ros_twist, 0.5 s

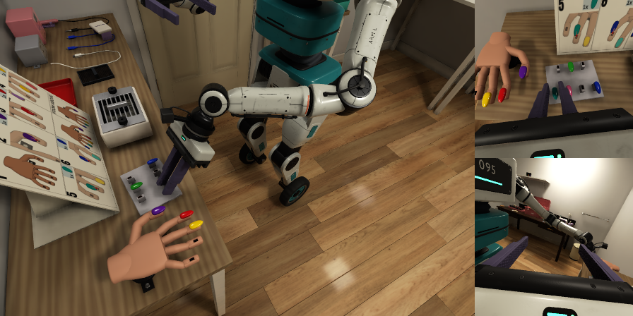R 394 -64 308, -20 97 -13, 97 21 9, 128. L 678 220 48, 59 -3 -80, -3 -100 2, 23. Base. Camera 758 604 598, -40 -49 -77, -80 60 3

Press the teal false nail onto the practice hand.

right_twist: {linear: {x: 0.000, y: 0.000, z: 0.000}, angular: {x: 0.00, y: 0.00, z: 0.00}}
right_gripper: {position: 0.128}
left_twist: {linear: {x: -0.001, y: 0.000, z: -0.002}, angular: {x: 0.00, y: 0.00, z: 0.00}}
left_gripper: {position: 0.000}
cmd_vel: {linear: {x: 0.000, y: 0.000}, angular: {z: 0.000}}
